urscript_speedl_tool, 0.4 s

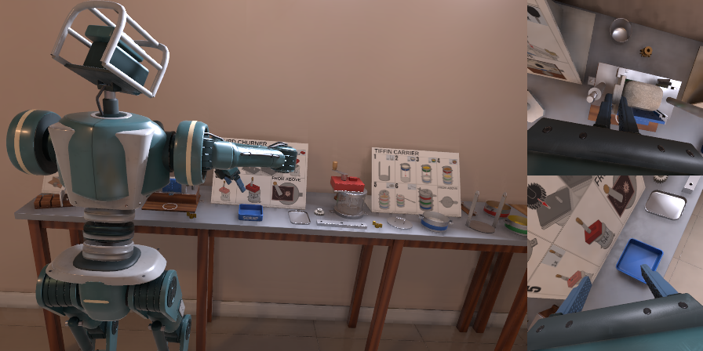R -73 565 1373, 41 85 33, 64 -1 -77, 88. L -399 563 1438, -1 97 24, 100 0 3, 13. Base. Camera 690, 3 35 94, 100 -8 0

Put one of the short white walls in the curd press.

speedl(in_tool([0.000, 0.000, 0.000, 0.00, 0.00, 0.00]), a=5) # right
rq_move(52) # right
speedl(in_tool([-0.006, 0.000, 0.024, 0.00, 0.00, 0.00]), a=5) # left
rq_move(237) # left
set_base([0.000, 0.000, 0.000])
